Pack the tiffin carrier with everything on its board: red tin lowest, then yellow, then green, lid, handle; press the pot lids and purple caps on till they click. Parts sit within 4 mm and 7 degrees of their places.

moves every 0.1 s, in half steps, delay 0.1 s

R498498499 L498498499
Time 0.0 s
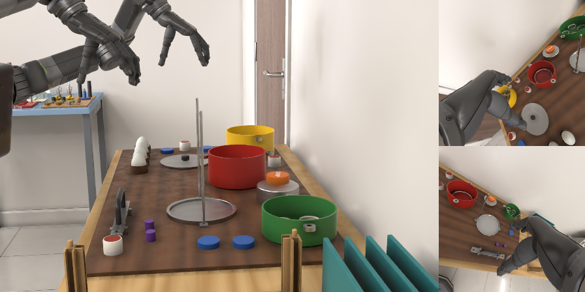C513 R442533545500600500599500485096t515488623i521606624m504606625r487607622l472604602e384503479 L476533637500600500401500515096t515512623i521394624m504394625r487393622l472396602e414529695

hold
Li501500500r500511501l500502501
Li502500500m501500500r500542494l502524507
Li502500500m502500500r502563467l506554496
L496496498r503551448l507561468
Lr502523457l505538455
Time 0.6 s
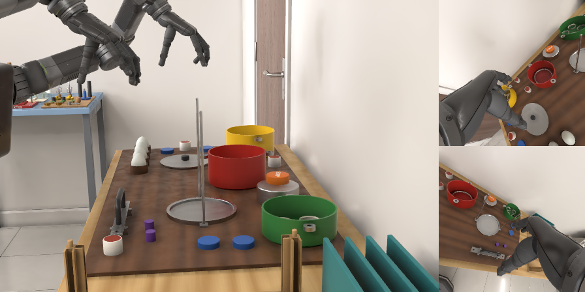C513 R442533545500600500599500485096t515488623i521606624m504606625r487607622l472604602e384503479 L476533637500600500401500515096t515512623i523394624m506394625r489457591l477451597e414529694

Ll501510466
Ll500499484
Li501502501r500499495
R496498498 L502504496499504497500t500494501i501509501m500506500l501500496
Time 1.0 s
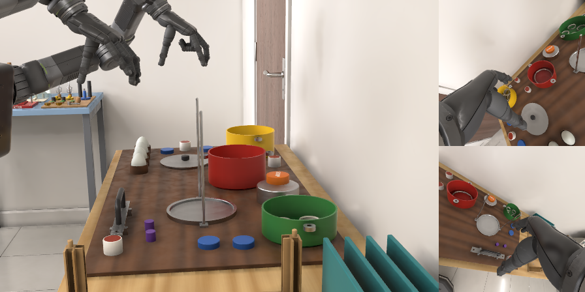C513 R442533545500600500599500485096t515488623i521606624m504606625r487607622l472604602e384503479 L476533637500600500401500515096t515512623i523395624m506394625r490460569l478461562e414529694

L505514494497510496500t500489501i500514501m500512500
L515530490495518493500t500489501i500512500m500512500
L524544485492528489500t500488500i500510500m500512500
L531554485491534486500t500487500i500511500m500512500
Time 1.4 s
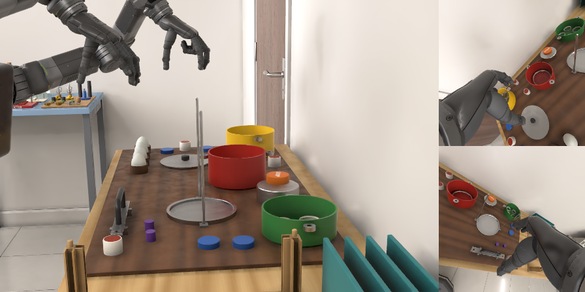C513 R442533545500600500599500485096t515488623i521606624m504606625r487607622l472604602e384503479 L479538636503600497403504524078t515501624i524409625m506406625r490460566l479461559e414534697

L531556485490536485500t500488500i500511500m500512500
L532556483490536485500t500487500i500511500m500512500
L530554482490536485500t500489500i500512500m500512500
L532556483490536485500t500490500i500512500m500512500
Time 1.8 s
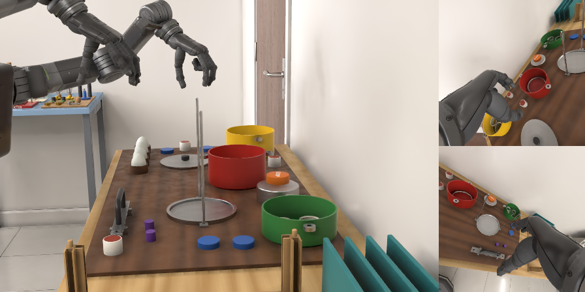C513 R442533545500600500599500485096t515488623i521606624m504606625r487607622l472604602e384503479 L486549632511599489413515547048t515486624i524423626m506421625r490460566l479461559e412543700

L532556483489536487500t500491500i500506500m500505500
L532556483490534488500t500496500i500504500m500505500
L533556481491534486500t500497500i500501500m500503500e506534492
L533556481490536485500t500500499i500502500m500501500
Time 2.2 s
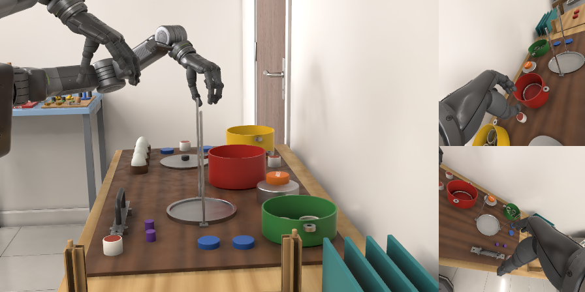C513 R442533545500600500599500485096t515488623i521606624m504606625r487607622l472604602e384503479 L494563628516596477432528568029t515476624i524432626m506431625r490460566l479461559e413551699

L532556483490536485500t500492499i499505499m500504499r500500498l500500499
L528552485490536485500t500498500i500500499m501501500r501500500l500500501
L523546487491534486500t500495499i500502499m500503499r500500499l500500499
L517542489494526490500t500502500i501497500m500499500r500500501l500500501
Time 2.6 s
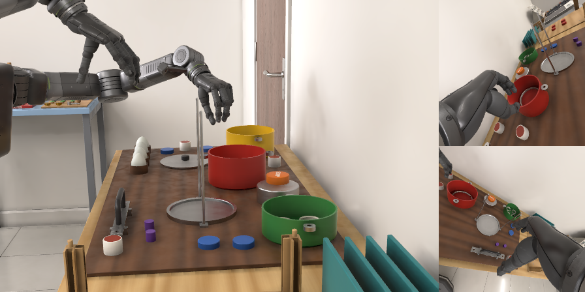C513 R442533545500600500599500485096t515488623i521606624m504606625r487607622l472604602e384503479 L500573625518593467451537579023t515472624i523435625m506433625r490460566l479461559e416560694

L512540490497512494500t500502501i500498501
L507530495
L502516496
hold
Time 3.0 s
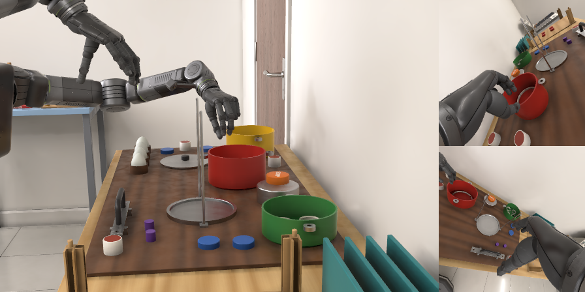C513 R442533545500600500599500485096t515488623i521606624m504606625r487607622l472604602e384503479 L503581623518591463459541582026t515474625i524432626m506433625r490460566l479461560e418564692

hold
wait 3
L496494498
hold
L496496498
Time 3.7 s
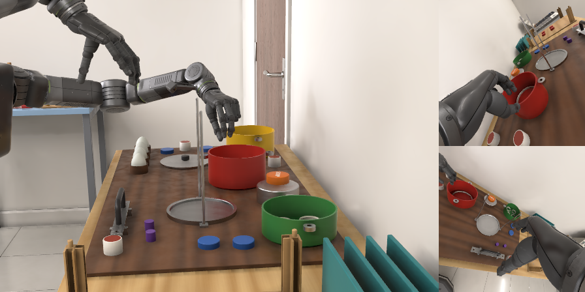C513 R442533545500600500599500485096t515488623i521606624m504606625r487607622l472604602e384503479 L502581623518591463459541582026t515474625i524433626m506432625r490460566l479461560e418564692

hold
hold
L498510499500502500500
L500524500
L500538500502502501500
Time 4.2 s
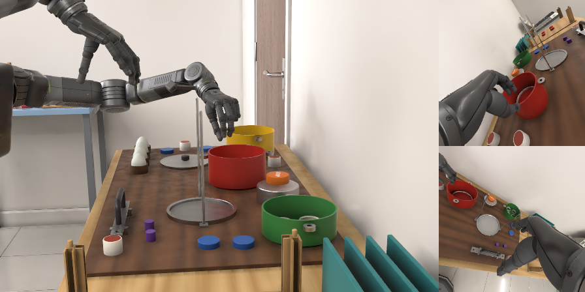C513 R442533545500600500599500485096t515488623i521606624m504606625r487607622l472604602e384503479 L502582623518591463460541582026t515474625i524433626m506432625r490460566l479461560e417565691

L498540499
L498538499e496512500
L498530499
L498516499501500498500
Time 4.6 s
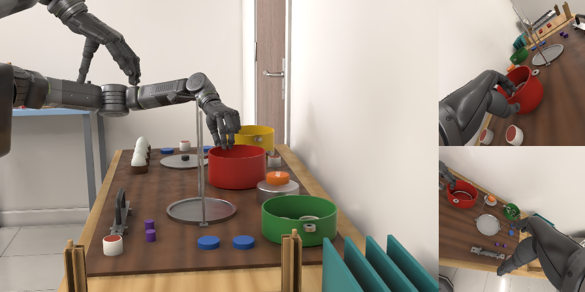C513 R442533545500600500599500485096t515488623i521606624m504606625r487607622l472604602e384503479 L503591623517592464460540582026t515474625i524433626m506432625r490460566l479461560e417567691

hold
hold
hold
Lt500493500i500506500m500504501
hold
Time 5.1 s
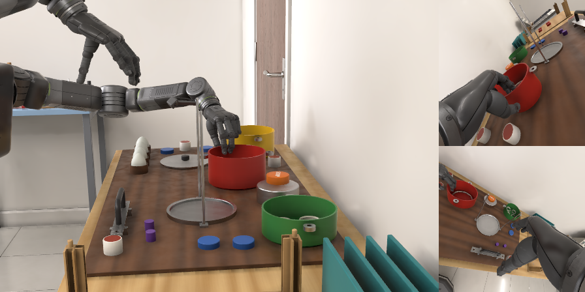C513 R442533545500600500599500485096t515488623i521606624m504606625r487607622l472604602e384503479 L503592623518592464460540583026t515474625i524433626m506433625r490460566l479461560e417568691

Lt500494500i500506500m500505500
Lt500494500i500506500m500506500
Lt500495500i500506500m500506500
Lt500494500i500507500m500506500
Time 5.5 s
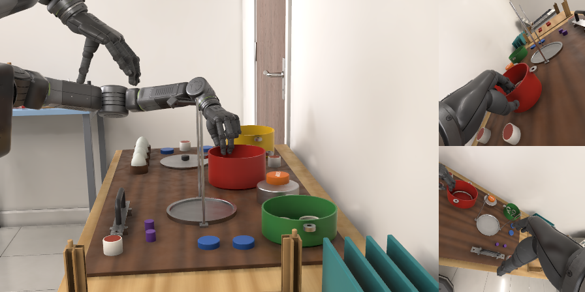C513 R442533545500600500599500485096t515488623i521606624m504606625r487607622l472604602e384503479 L503592623518592464460540583008t515465625i524442626m506440626r490460566l479461560e417568691

Lt500494499i500507499m500506499
Li500506499m500506499
R496498491501498498500 L498494499t500499499i500502499m500505500
R495500475500498496500 L498484499t501488496i498506498m500503498r500500499l500500499
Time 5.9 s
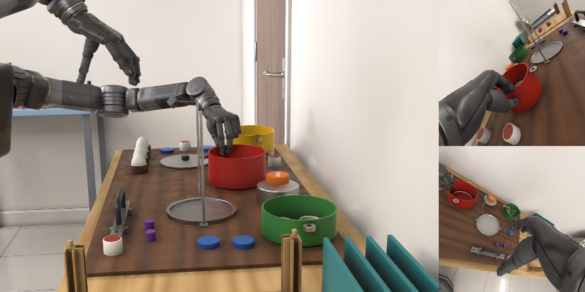C513 R442533545500600500599500485096t515488623i521606624m504606625r487607622l472604602e383503479 L503592623518592464460540583002t515463625i524446626m506446626r490460566l479461560e417568691

R492504451498494490500 L496468498t503469486i496515494m499511493r500500497l500500497
R489508422499490486500 L496450498t507454473i494522489m498518487l501500497
R488508403500488482500 L496430498t508452468i493525486m498522485r500500497
R487510396500488479500e421562422 L496412498t509454469r500500497l501499497
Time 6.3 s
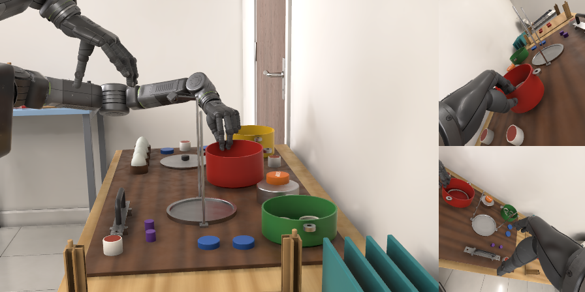C513 R442534534507600500599492490096t515488623i521606624m504606625r487607622l472604602e374512467 L503586623518592464460540583000t514459624i524448625m507445625r490460564l479461557e418564691

R486510398500488479500 L496410498498500499500i493522487m497524484
R487510400499488481500 L498418499i493522488r500500497
R491508414499490484500 L500438500r500500497l500500498
R492504437499492488500 L500456500e506476497
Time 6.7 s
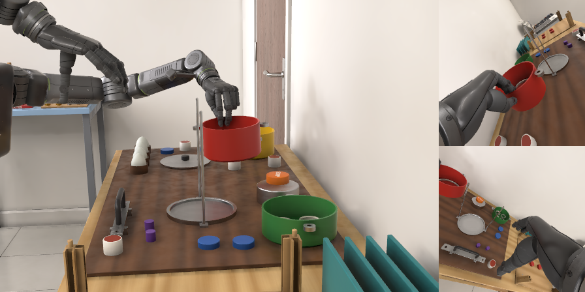C513 R440536513521598500598479499096t515488623i521606624m504606625r487607622l472604602e358525454 L502569623518592464460540583000t513459624i524449625m507445625r490460560l479460555e420558690

R494502463499494493500 L497476501t510455470r500499497l500500498
L498486504
hold
L497496501m497525483r499499499l500499499
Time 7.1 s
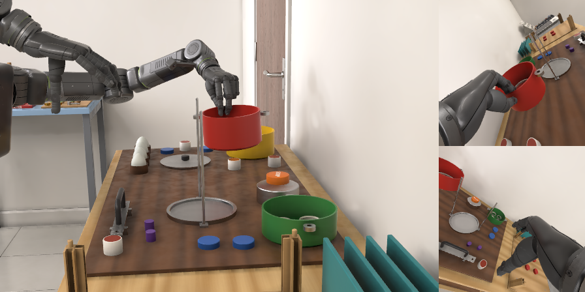C513 R439537506526597501597474502096t515488623i521606624m504606625r487607622l472604602e353529452 L503565623518592464460540583000t514459624i524448625m507445625r490459557l479460552e420556690

hold
hold
Lt511455469r500498499l500499499
R496496500
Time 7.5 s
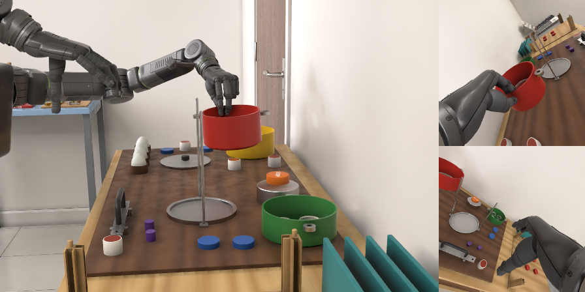C513 R439537506526597501597474502096t515488623i521606624m504606625r487607622l472604602e353529452 L503565623518592464460540583000t514459624i524448625m507445625r490457556l478458551e420556690

hold
R496496500
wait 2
R497498501
hold
B502494503
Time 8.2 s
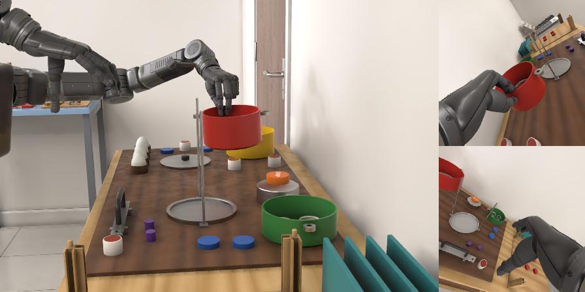C513 R439537506526597501597474502096t515488623i521606624m504606625r487607622l472604602e353529452 L503565623518592464460540583000t514459624i524448625m507445625r490457556l478458551e420556690

B505484508
B508472514
B511461518
B514452522
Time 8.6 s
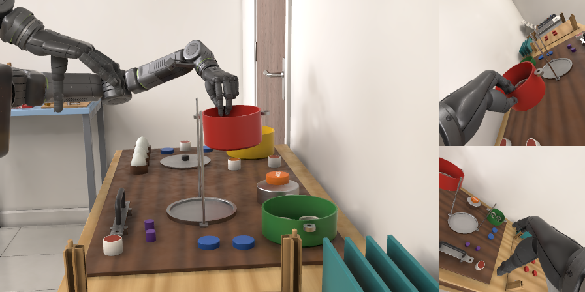C513 R443536502526597501597474505096t515488623i521606624m504606625r487607622l472604602e360529442 L503565620519591464458541581000t514459624i524448625m507445625r490457556l478458551e418556682

Lt512455470i493523487m497526482 B517446526
B519441529
B519439529
B519438530
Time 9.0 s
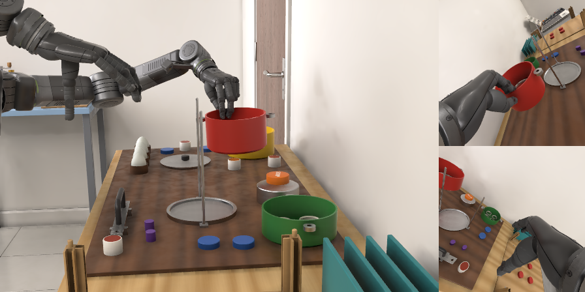C513 R454537485525597504596474513096t515488623i521606624m504606625r487607622l472604602e377529419 L504565608522592466452540578000t515459624i524448625m507445625r490457556l478458551e414556663

B519440529
B518444528
B515450524
B513457521
